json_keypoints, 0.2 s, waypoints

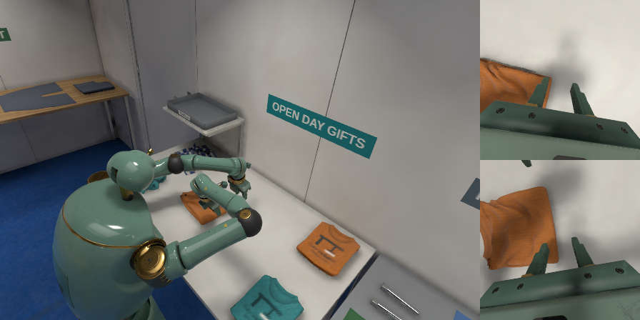R 501 -39 94, 36 6 -93, 4 -100 -5, 45. L 659 -37 100, 26 6 -96, 5 -100 -5, 43. Base. Camera -39 -777 997, 56 61 -56, 76 -64 5
{"right": {"points": [457.6, -46.4, 205.7, 499.6, -6.6, 95.6, 502.1, -71.4, 92.3]}, "left": {"points": [627.5, -44.6, 215.5, 660.4, -68.9, 98.3, 657.0, -5.9, 101.3]}, "base": [0.0, 0.0, 0.000]}

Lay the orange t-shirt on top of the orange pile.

{"right": {"points": [459.8, -30.2, 196.1, 490.0, 7.6, 81.4, 491.6, -58.7, 79.1]}, "left": {"points": [628.6, -29.5, 203.4, 650.4, -56.9, 84.4, 648.4, 6.2, 86.3]}, "base": [0.1, -0.1, 0.000]}
